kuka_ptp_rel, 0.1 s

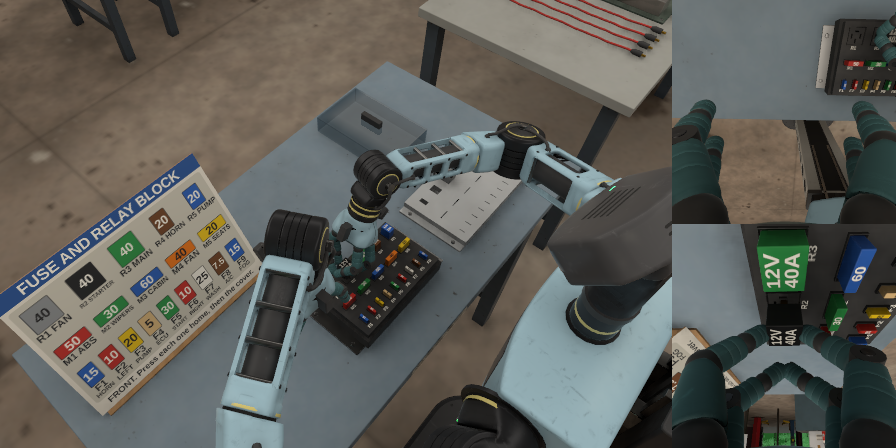R joints 73 26 -71 98 -94 78 68, 461 33 98, 1 45 -89, -100 1 0, 22, tips 19 -18 130, 19 19 130, -19 6 127, -19 -5 127. L joints 121 57 -92 117 -63 103 -27, 379 203 254, 0 0 -100, 0 -100 0, 112, tips 19 66 131, 19 -66 131, -19 -66 131, -19 66 131. Torso joints 695. Base. Camera 96 441 1026, 39 -42 -82, -75 -66 -2

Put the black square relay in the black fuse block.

R: PTP_REL {A1 -0.19, A2 -0.09, A3 -0.14, A4 -0.20, A5 -0.18, A6 -0.21, A7 -0.16}
R: GRIP(6.5)
